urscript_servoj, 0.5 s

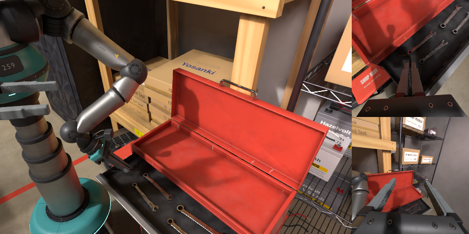R joints 15 14 -1 140 -114 71 -17, 383 -9 1144, 53 84 -7, 85 -53 2, 80. L joints 53 31 -115 112 -158 101 151, 294 171 729, 39 47 -79, 77 -64 0, 5. Torso joints 258. Camera 828 -111 1376, -57 57 -59, 72 70 -1
servoj([0.2648, 0.2416, -0.0143, 2.4416, -1.9938, 1.2369, -0.2968]) # right
rq_move(0) # right
servoj([0.9268, 0.5326, -2.0055, 1.9482, -2.7660, 1.7574, 2.6434]) # left
rq_move(240) # left
set_torso([0.258])

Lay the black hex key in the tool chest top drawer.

servoj([0.2643, 0.2417, -0.0142, 2.4412, -1.9931, 1.2362, -0.2977]) # right
servoj([0.8721, 0.4856, -2.0160, 1.8455, -2.7991, 1.7011, 2.6495]) # left
rq_move(255) # left
